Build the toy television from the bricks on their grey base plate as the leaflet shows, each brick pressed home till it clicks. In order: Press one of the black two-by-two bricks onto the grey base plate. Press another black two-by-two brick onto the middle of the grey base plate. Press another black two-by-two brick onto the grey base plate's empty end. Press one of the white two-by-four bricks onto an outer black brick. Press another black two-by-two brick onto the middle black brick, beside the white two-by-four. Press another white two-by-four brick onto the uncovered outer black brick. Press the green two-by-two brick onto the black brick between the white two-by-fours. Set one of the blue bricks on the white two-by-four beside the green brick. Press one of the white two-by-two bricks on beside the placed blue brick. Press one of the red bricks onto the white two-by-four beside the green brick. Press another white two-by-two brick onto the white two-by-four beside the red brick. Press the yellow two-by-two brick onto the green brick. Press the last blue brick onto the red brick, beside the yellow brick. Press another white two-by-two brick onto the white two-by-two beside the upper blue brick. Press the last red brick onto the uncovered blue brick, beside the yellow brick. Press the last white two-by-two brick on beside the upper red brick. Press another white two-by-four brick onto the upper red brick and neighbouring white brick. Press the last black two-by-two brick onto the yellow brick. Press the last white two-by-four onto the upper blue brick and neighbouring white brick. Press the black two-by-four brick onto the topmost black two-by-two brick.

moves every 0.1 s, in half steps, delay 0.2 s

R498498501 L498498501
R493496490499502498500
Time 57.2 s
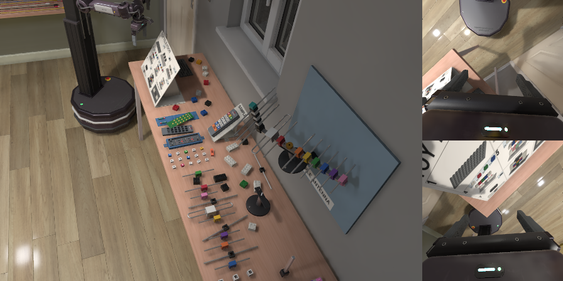C547 R413804739500600500463500407110e331763765 L410797813500600500537500593110e339764863

R482490476495506494500
R470484455490510490500
R459480434488514487500
R452476421488516484500
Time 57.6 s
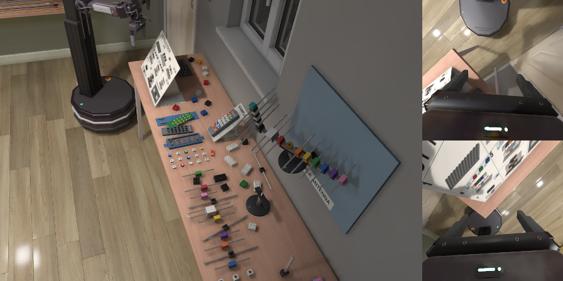C547 R411803735503600497460499408110e329763765 L410797813500600500537500593110e339764863

R449474416487518482500
R449472416486518481500 L498500501
R450472415486518481500
R449472416486518481500
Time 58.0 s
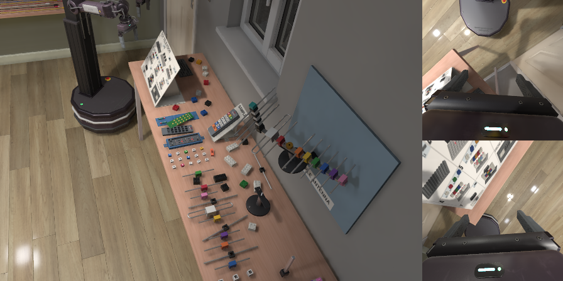C547 R401798717515598486448496415110e318765763 L410797813500600500537500593110e339764863

R449472416487518479500
R451472419487516479500
R456472426489516481500
R464478440491512484500
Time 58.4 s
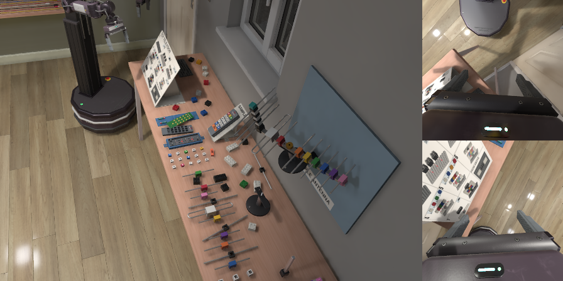C547 R389792698527593474436497423110e309765763 L410797813500600500537500593110e339764863

R473484460495508489500
R485490479496506495500
R494496495
R497498500499500498500
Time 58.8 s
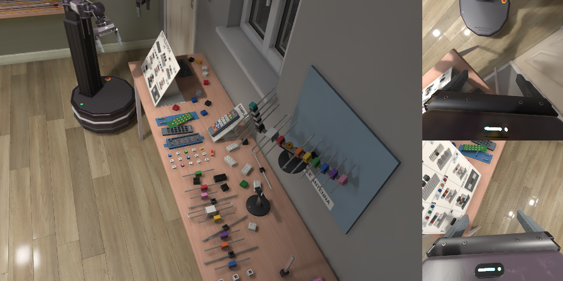C547 R382788686534588467430500428110e309765767 L410797813500600500537500593110e339764863

hold
hold
B501498500
B502493500
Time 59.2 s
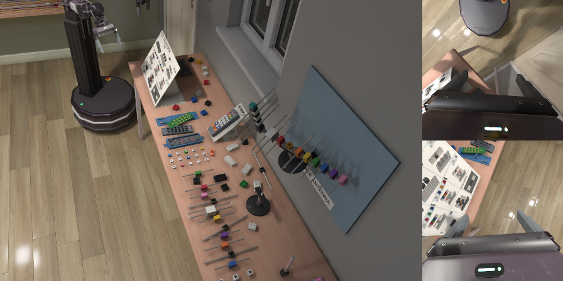C547 R382787685535588466430500429110e309765767 L410797813500600500537500593110e339764863

B504487500
B506480500
B508474500
B510468500
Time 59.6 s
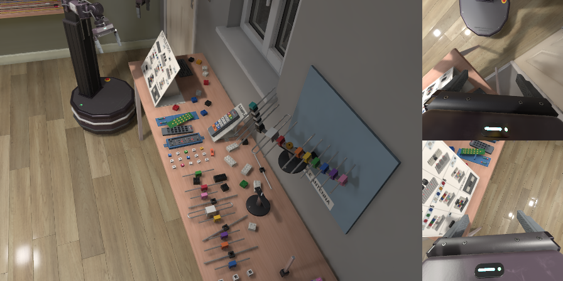C547 R382787682535587466430500429110e309765764 L410797810500600500537500593110e339764860

B512462500
B514457500
B515453500
B516450500
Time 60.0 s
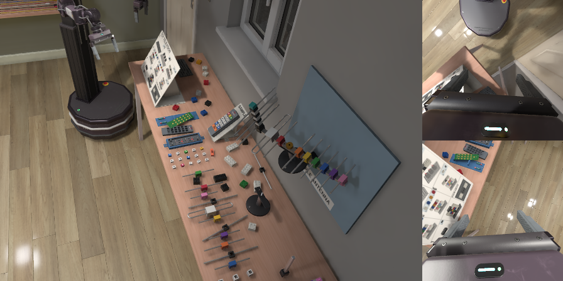C547 R381787666535588466430500429110e307765749 L409797793500600500537500593110e338764845

B517446500
B517443499
B518442499
B519441500
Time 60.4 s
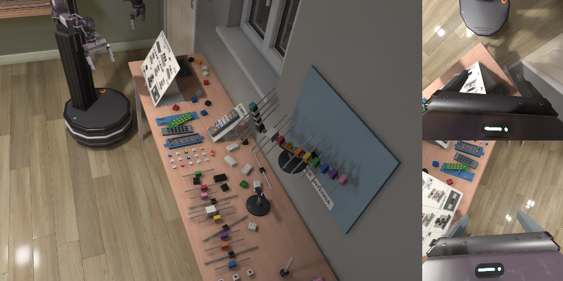C547 R379787641535588466430500429110e306765726 L407797769500600500537500593110e336764821

B519440500
B518440500
B518441500
B518442500
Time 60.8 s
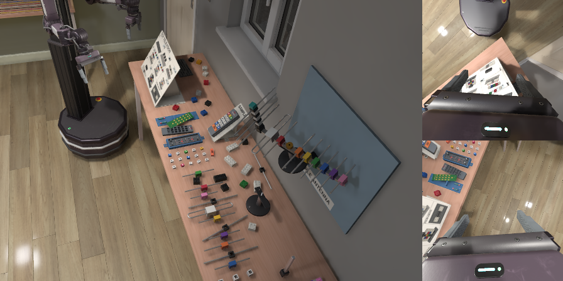C547 R377788613534588466430500429110e304765698 L405797740500600500537500593110e334764794

B518445500
B517448500
B515452500
B513456500
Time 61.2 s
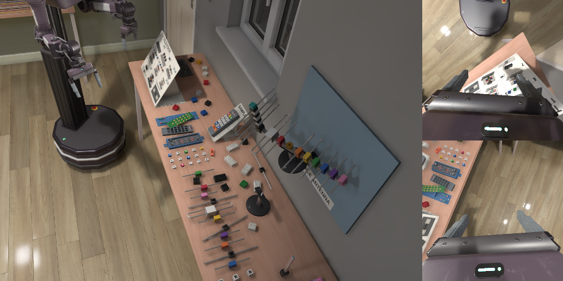C547 R374788586535588466430501429110e302765671 L403797713500600500537500593110e332764767

B512461500
B511466500
B509471500
B507478500
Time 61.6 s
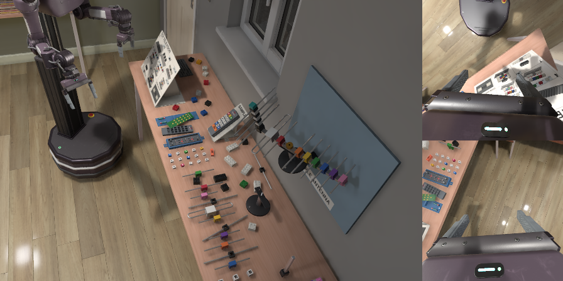C547 R373788566535588466430500429110e300765650 L401797694500600500537500593110e330764746

B505484500
B503491500
B502496500
B503499500
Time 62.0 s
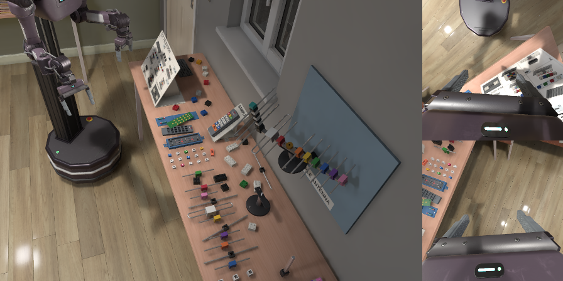C547 R372788556535588466430500429110e299765639 L400797684500600500537500593110e329764735

B507498500
B512495500
B518493500
B523491500
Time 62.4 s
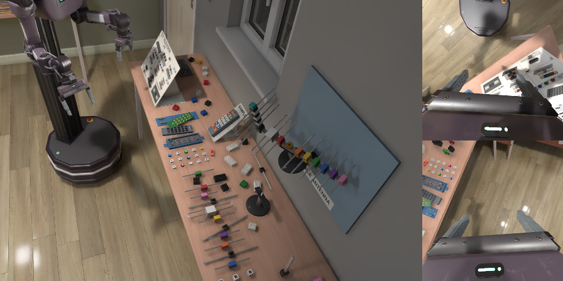C547 R373787556535587466430500429110e300765637 L402797683500600500537500593110e331764733

B528490499
B531488499
B535487500
B539486501
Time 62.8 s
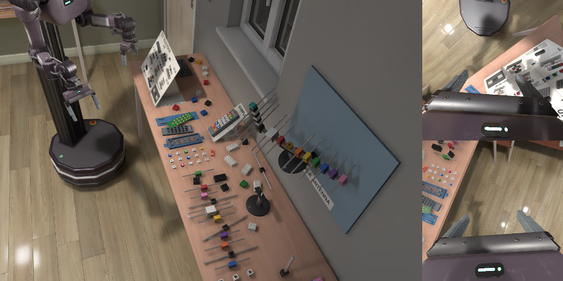C547 R382787547535588466430500429110e308765630 L411797674500600500537500593110e339764726

B542485500
B545483499
B548482500
B551482500
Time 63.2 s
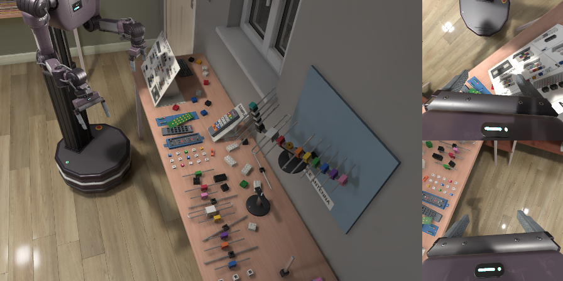C547 R396787534535588466430500429110e321765618 L425797662500600500537500593110e352764713

B553481500
B554480500
B556480500
B556480499
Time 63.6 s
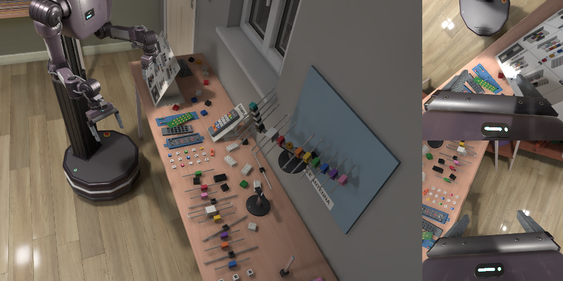C547 R415787518534588466430500429110e339765602 L443797645500600500537500593110e370764697

B556479499
B556479500
B556480500
B554480500
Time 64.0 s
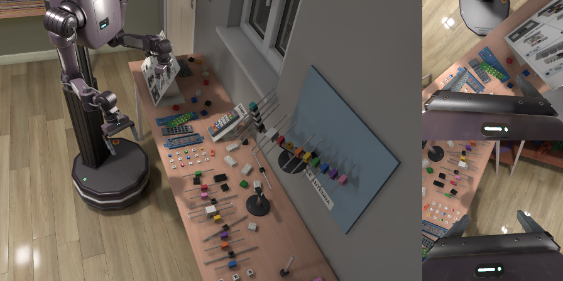C547 R435787500534588466429500429110e359765584 L463797627500600500538500593110e390764679

B553480500
B551481500
B549483500
B546484500
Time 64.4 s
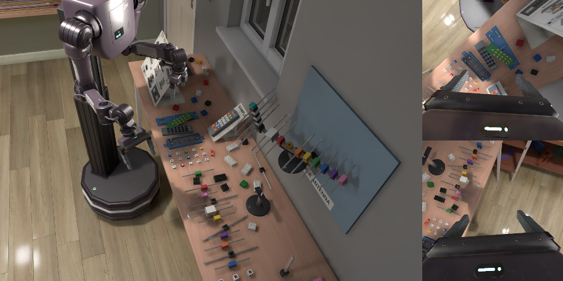C547 R454787482534588466429500429110e379765566 L483797610500600500538500593110e410764662

B543484499
B540485499
B536487500
B532488500
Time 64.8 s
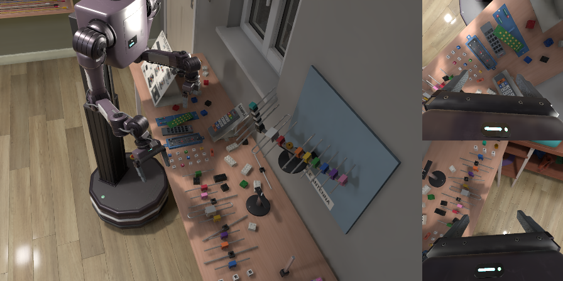C547 R470787468534588466429500429110e395765552 L499797595500600500538500593110e426764647

B527490500
B523492500
R496496505 B518493500
B514495500
